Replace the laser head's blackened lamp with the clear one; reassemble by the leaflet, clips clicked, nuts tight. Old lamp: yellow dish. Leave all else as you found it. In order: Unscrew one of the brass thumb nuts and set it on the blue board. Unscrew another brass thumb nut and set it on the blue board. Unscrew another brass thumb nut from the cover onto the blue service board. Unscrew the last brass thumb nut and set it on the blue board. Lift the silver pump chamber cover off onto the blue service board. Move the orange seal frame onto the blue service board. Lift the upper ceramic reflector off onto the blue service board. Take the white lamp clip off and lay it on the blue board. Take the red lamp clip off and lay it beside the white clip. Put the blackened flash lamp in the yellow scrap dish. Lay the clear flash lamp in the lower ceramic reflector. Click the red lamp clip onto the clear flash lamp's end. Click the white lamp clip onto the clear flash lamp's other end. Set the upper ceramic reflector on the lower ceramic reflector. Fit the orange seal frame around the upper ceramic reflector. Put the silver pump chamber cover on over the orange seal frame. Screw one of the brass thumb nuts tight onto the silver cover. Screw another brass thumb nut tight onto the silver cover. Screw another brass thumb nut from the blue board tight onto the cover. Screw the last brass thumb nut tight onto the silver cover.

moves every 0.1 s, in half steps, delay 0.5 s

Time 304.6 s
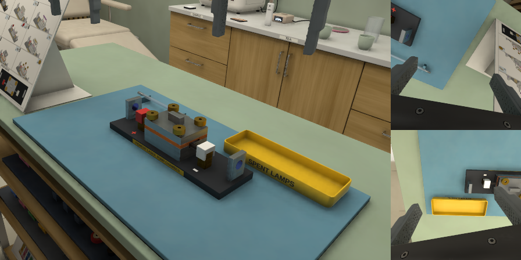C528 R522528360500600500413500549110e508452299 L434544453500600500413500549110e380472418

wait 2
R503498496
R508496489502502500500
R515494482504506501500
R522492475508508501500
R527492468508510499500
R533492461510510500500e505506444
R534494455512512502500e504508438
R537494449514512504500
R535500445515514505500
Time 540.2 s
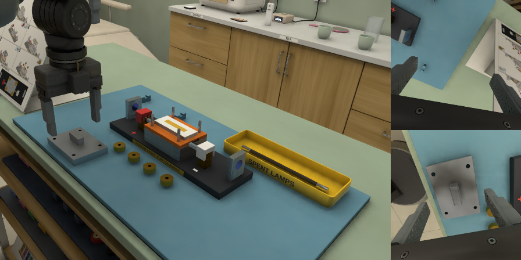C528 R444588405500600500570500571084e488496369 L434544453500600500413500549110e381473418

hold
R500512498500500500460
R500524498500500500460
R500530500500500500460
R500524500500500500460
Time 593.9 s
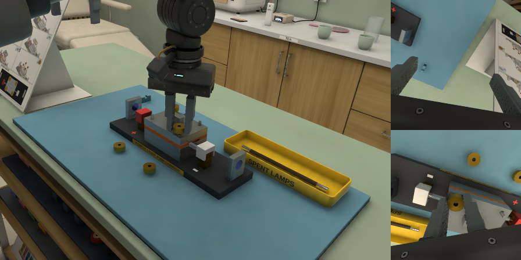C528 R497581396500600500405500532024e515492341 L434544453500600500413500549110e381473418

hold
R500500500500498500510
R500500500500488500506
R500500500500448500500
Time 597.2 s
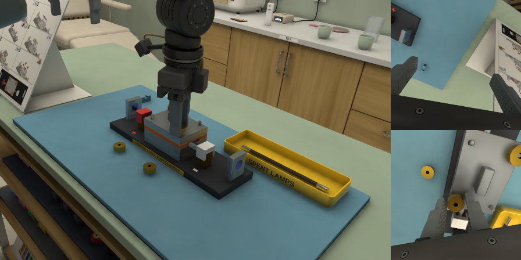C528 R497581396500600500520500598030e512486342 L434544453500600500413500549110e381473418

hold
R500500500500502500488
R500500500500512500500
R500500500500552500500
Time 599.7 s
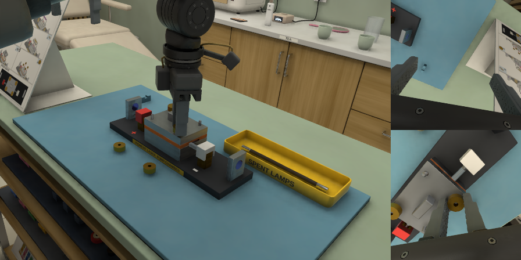C528 R497581396500600500511500401024e515491341 L435544453500600500413500549110e381473418

R500500500500634500500
R500500500500634500500e505506497
R500500500500634500500e502502498
R500500500500626500500
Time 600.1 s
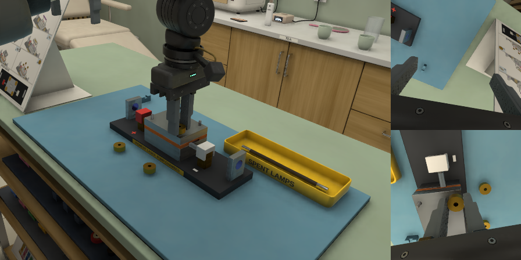C528 R497581396500600500422500437024e515492341 L435544453500600500413500549110e381473418

R500500500500584500500e502502498
R500500500500538500500
hold
hold
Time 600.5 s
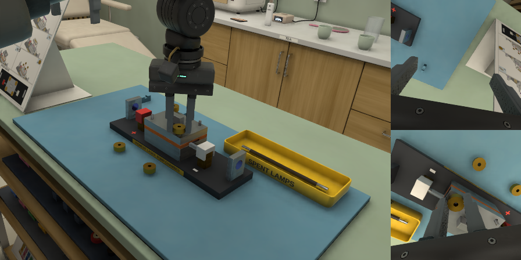C528 R497581396500600500402500522024e515492341 L434544453500600500413500549110e381473418

hold
R500500500500498500510
R500500500500488500506
R500500500500448500500
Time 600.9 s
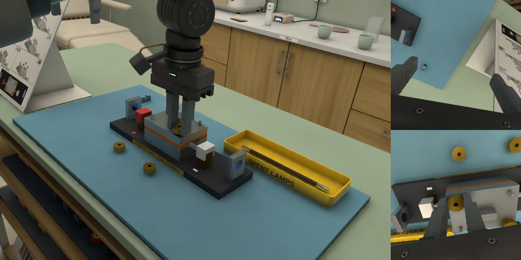C528 R497581396500600500424500565024e515492341 L434544453500600500413500549110e381473418

R500500500502404500500
R498498500502378500500e492478501
R500498500500368500500
R498498500500366500500
R500500500500366500500e489478502
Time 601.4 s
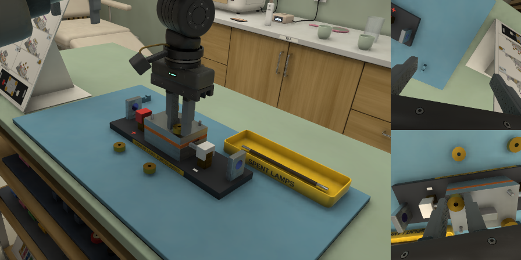C528 R497581396500600500421500561033e515492341 L434544453500600500413500549110e381473418

R500500500500366500500
R500500500500366500500e495494503
R498500500500366500500
R500500500500368500500e504508499
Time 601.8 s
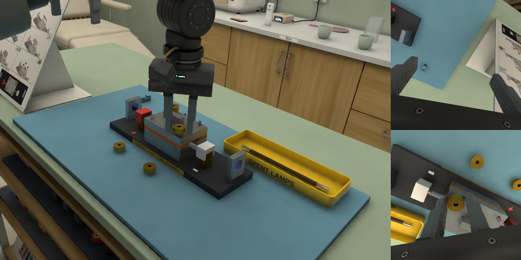C528 R497581396500600500401500485030e513488342 L435544453500600500413500549110e381473418

R500500500500366500500
R500500498500368500500e500500500
R500500500500366500500
R500498500502366500500e500498498
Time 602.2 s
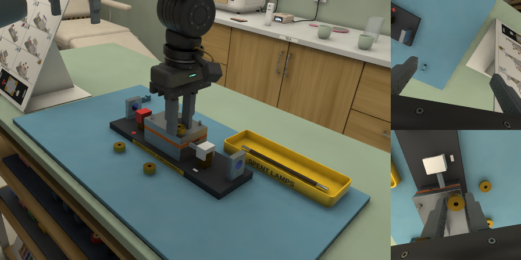C528 R497581396500600500450500413030e512486342 L434544453500600500413500549110e381473418

R500498500502366500500e502504498
R500500500500366500500
R500500500500366500500e502506500
R500500500500366500500
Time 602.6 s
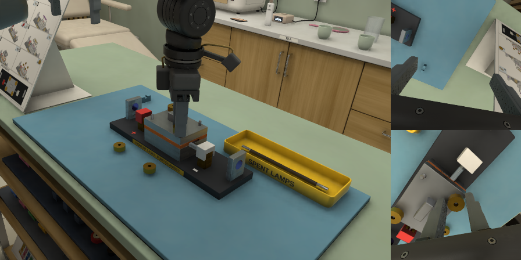C528 R497581396500600500526500403030e512486342 L435544453500600500413500549110e381473418

R500500498500368500500e502502498
R498500500500366500500
R498500500500366500500e500498500
R500500500500366500500e505504497
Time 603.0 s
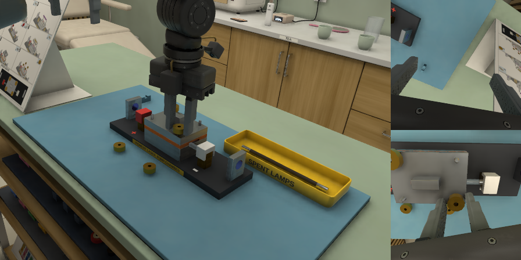C528 R497581396500600500591500459030e512485342 L434544453500600500413500549110e381473418

R500500500500366500500
R500500500500368500500
R498498500500366500500
R500498500500374500500
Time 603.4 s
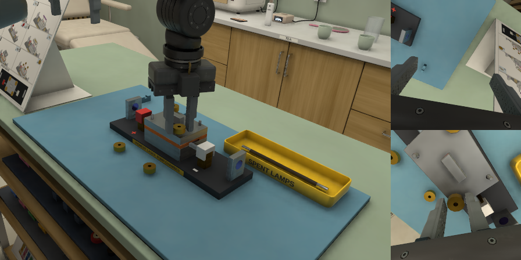C528 R497581396500600500589500546030e512485342 L434544453500600500413500549110e381473418

R500498500500416500500
R500500500500462500500
hold
hold
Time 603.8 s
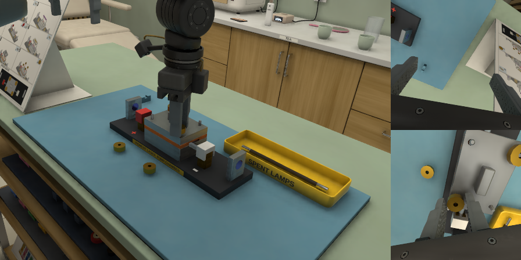C528 R497581396500600500520500598030e511485342 L435544453500600500413500549110e381473418

hold
R500498500500502500488
R500500500500512500500
R500500500500552500500
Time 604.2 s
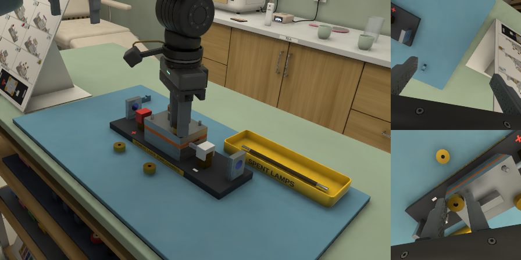C528 R497581396500600500461500592030e510482343 L434544453500600500413500549110e381473418

R500500500500594500500
R500500500500624500500
R500500500500630500500e511520496
R500500500500634500500
R500500500500632500490
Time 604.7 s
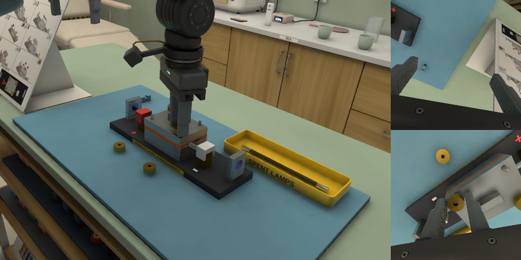C528 R497581396500600500463500593025e510482343 L434544453500600500413500549110e381473418

R500500500500634500500
R500500500500634500500e509518497
R500500500500634500500
R500500500500634500500e502506498
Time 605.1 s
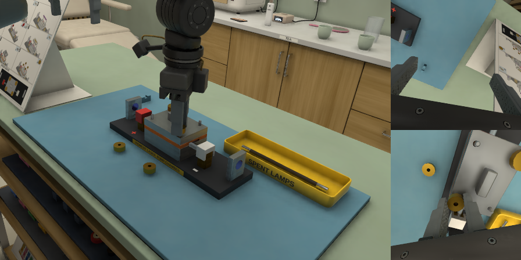C528 R497581396500600500534500594024e512486342 L435544453500600500413500549110e381473418

R500500500500634500500e500500500
R500500500500634500500
R500500500500632500500e500498500
R500500500500634500500
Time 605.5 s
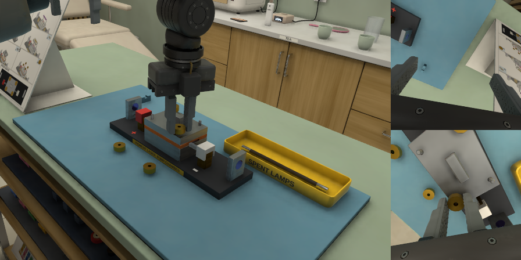C528 R497581396500600500598500522024e514491342 L435544453500600500413500549110e381473418

R500500500500634500500e498496502
R500500500500636500500e498496502
R500500500500634500500
R500500500500634500500e500502500
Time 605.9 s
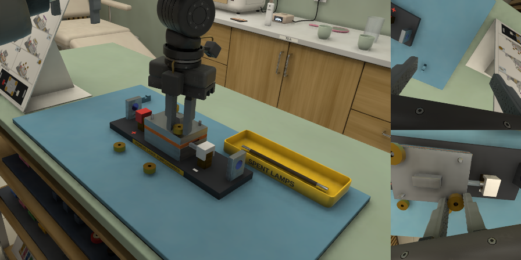C528 R497581396500600500578500438024e515492341 L434544453500600500413500549110e381473418

R500500500500634500500e498498502
R500500500500632500500
R500500500500634500500e498498502
R500500500500634500500
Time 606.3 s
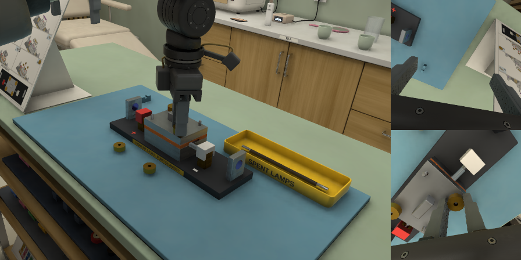C528 R497581396500600500512500401024e515491341 L434544453500600500413500549110e381473418

R500500500500634500500e498496502
R500500500500634500500e498496502
R500500500500634500500
R500500500500626500500e504512501
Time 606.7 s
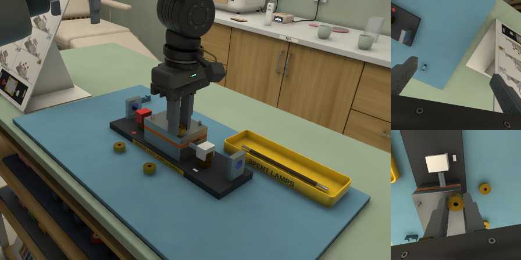C528 R497581396500600500430500429024e515492341 L434544453500600500413500549110e381473418

R500500500500584500500
R500500500500536500500
hold
hold
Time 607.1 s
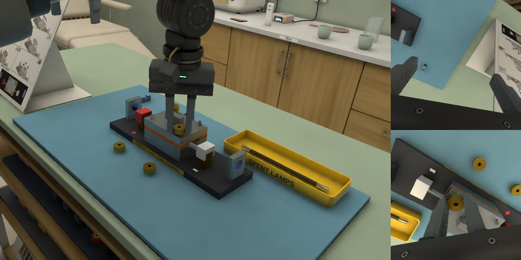C528 R497581396500600500401500510024e514491341 L434544453500600500413500549110e381473418

R500500500500498500510
R500500500500488500506
R500500500500448500500
R498500500500406500500e494484501
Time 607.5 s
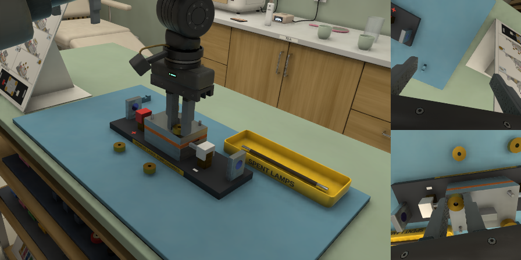C528 R497581396500600500423500564024e515493341 L434544453500600500413500549110e381473418

R498500500500378500500
R498500500500370500500
R500500500500366500500e489478504
R500500500500366500500
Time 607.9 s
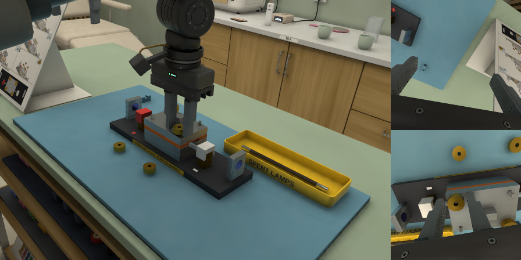C528 R497581396500600500420500560030e515493341 L434544453500600500413500549110e381473418

R500498500500364500500
R500498500500366500500
R500498500500366500500e496492501
R500500500500368500500
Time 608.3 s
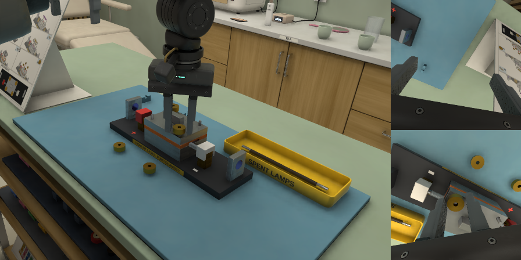C528 R497581396500600500401500485030e514489342 L434544453500600500413500549110e381473418

R498500500500366500500e502504500
R500500500500366500500
R500500498500366500500e502504498
R500500500500366500500
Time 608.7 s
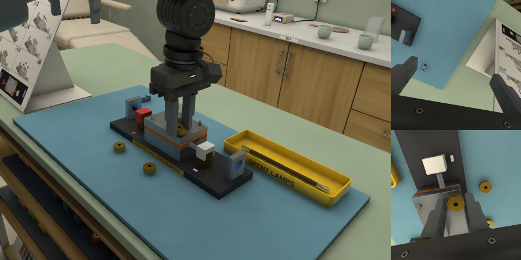C528 R497581396500600500450500413030e512486342 L434544453500600500413500549110e381473418

R498500500500366500500e500500500
R500498500500366500500e502500498
R500500498500366500500
R500500500500366500500e502504498
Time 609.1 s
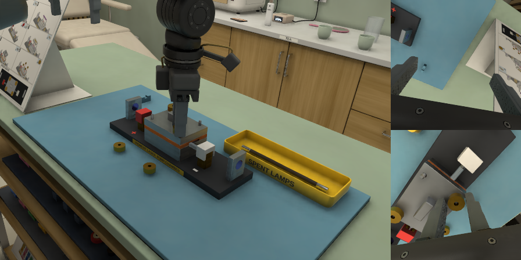C528 R497581396500600500526500403030e512486342 L434544453500600500413500549110e381473418

R498500500500368500500
R500500500500366500500e505506497
R500498500500366500500
R500500500500366502500
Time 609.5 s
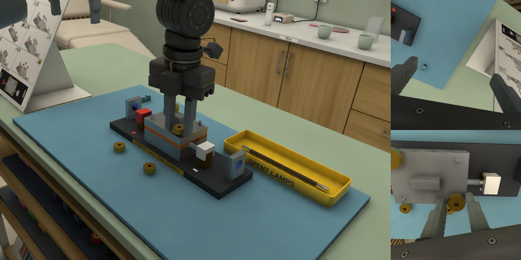C528 R497581396500600500596500471030e512486342 L434544453500600500413500549110e381473418

R500500500500364500500e500500500
R500500500500366500500
R500500500500366500500
R500498500500374500500
